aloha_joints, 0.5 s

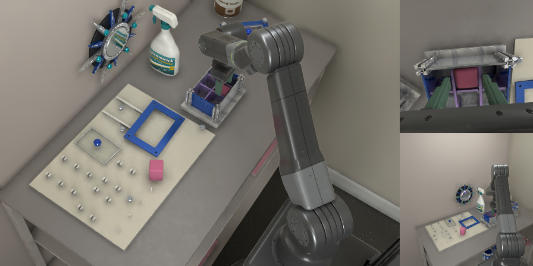R joints 29 55 70 0 55 -31, 542 -348 102, -1 0 -100, -3 100 0, 55. Torso joints 537. Base. Camera 78 642 1445, 26 -49 -83, -82 -57 8
[0.515, 0.965, 1.221, -0.001, 0.959, -0.546, 0.50, 0.537, 0.000, 0.000, 0.000]

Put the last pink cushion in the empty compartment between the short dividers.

[0.402, 0.838, 1.350, 0.002, 0.950, -0.555, 0.50, 0.536, 0.000, 0.000, 0.000]
